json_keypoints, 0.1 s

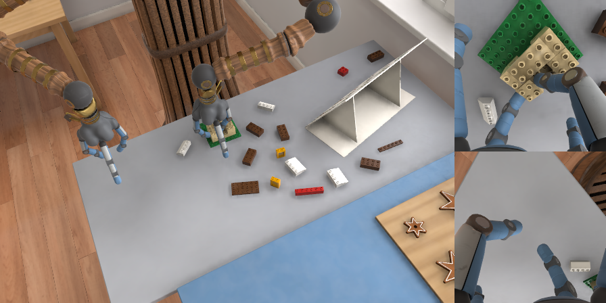R 389 -480 123, 0 0 -100, 5 100 0, 41, tips 0 -30 179, 146 0 157, 0 30 179, -146 0 157. L 428 -106 47, -1 0 -100, 5 100 0, 26, tips 0 21 177, 115 0 177, 0 -25 178, -116 0 177. Base. Camera 1342 -357 1197, -56 18 -81, 42 90 -9
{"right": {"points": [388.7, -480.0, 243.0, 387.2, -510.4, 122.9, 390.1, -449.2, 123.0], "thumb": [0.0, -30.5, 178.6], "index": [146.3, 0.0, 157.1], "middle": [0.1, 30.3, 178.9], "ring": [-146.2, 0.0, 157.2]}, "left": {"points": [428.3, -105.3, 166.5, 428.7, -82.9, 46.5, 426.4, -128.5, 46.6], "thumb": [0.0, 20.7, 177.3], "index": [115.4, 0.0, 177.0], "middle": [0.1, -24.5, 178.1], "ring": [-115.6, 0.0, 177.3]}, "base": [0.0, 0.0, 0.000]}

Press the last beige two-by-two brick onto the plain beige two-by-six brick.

{"right": {"points": [388.4, -479.9, 243.1, 386.9, -510.4, 123.1, 389.8, -449.1, 123.2], "thumb": [0.0, -29.9, 178.7], "index": [146.8, 0.0, 156.5], "middle": [0.1, 30.7, 179.0], "ring": [-146.8, 0.0, 156.5]}, "left": {"points": [427.8, -104.9, 164.4, 428.1, -82.1, 44.2, 425.6, -129.9, 44.7], "thumb": [0.0, 22.4, 177.4], "index": [115.0, 0.0, 177.1], "middle": [0.0, -26.0, 178.4], "ring": [-116.3, 0.0, 177.0]}, "base": [0.1, 0.0, 0.000]}
